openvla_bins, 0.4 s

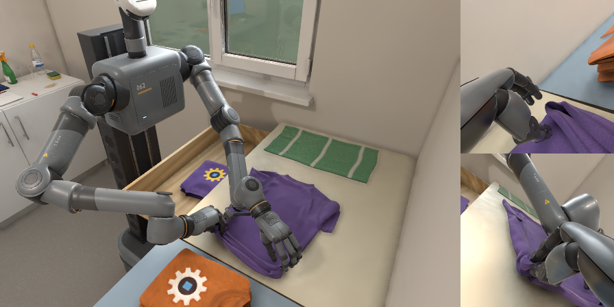R -46 236 967, 36 58 73, 72 -67 17, 0, tips 14 39 123, 24 50 125, 6 52 125, -13 47 121. L 143 303 852, 28 95 15, -45 0 89, 48, tips 17 -14 124, 26 -79 125, 6 -79 125, -15 -78 121. Base. Camera 911, -2 -82 -57

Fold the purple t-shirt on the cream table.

128 128 128 128 128 128 0 128 128 128 128 128 128 128 128 128 128 128 128 132 89 127 136 119 125 126 128 128 128 128 128 128 128 128 128 128 128 128 128 128 128
